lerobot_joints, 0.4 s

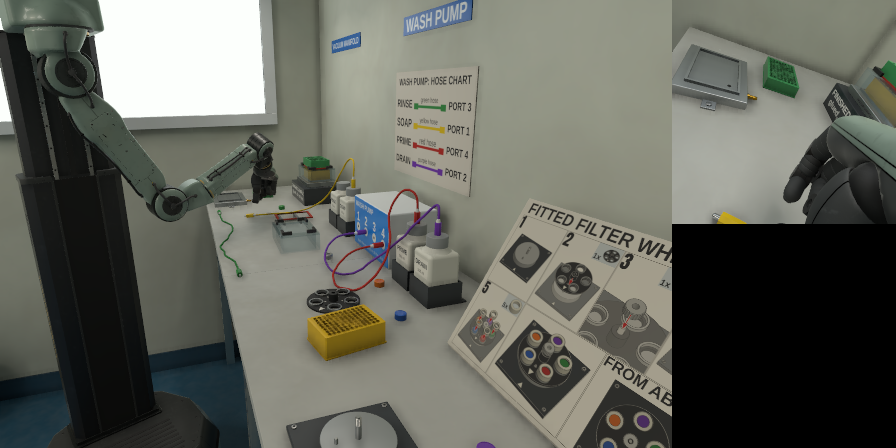R joints -87 24 96 32 -95 -31, -25 570 61, -15 -9 -98, -66 75 3, 11, tips 22 35 129, 23 78 131, 8 53 90, -13 48 79. Torso joints 685. Base. Camera 1403 -246 458, -74 61 -29, 64 77 -1
{"j1.pos": -87.2, "j2.pos": 23.7, "j3.pos": 96.4, "j4.pos": 32.4, "j5.pos": -94.7, "j6.pos": -30.9, "grip.pos": 10, "thumb_x.pos": 22.2, "thumb_y.pos": 34.9, "thumb_z.pos": 128.5, "index_x.pos": 23.2, "index_y.pos": 78.1, "index_z.pos": 130.8, "middle_x.pos": 8.0, "middle_y.pos": 52.9, "middle_z.pos": 90.0, "ring_x.pos": -13.4, "ring_y.pos": 48.3, "ring_z.pos": 79.3, "t1.pos": 685.2, "forward.pos": 0.0, "left.pos": 0.0, "turn_left.pos": 0.0}

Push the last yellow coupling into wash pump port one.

{"j1.pos": -88.6, "j2.pos": 21.1, "j3.pos": 95.5, "j4.pos": 32.4, "j5.pos": -91.6, "j6.pos": -32.8, "grip.pos": 10, "thumb_x.pos": 22.7, "thumb_y.pos": 34.5, "thumb_z.pos": 129.1, "index_x.pos": 23.3, "index_y.pos": 78.5, "index_z.pos": 130.4, "middle_x.pos": 8.0, "middle_y.pos": 53.0, "middle_z.pos": 90.0, "ring_x.pos": -13.5, "ring_y.pos": 49.1, "ring_z.pos": 79.2, "t1.pos": 685.2, "forward.pos": 0.0, "left.pos": 0.0, "turn_left.pos": 0.0}
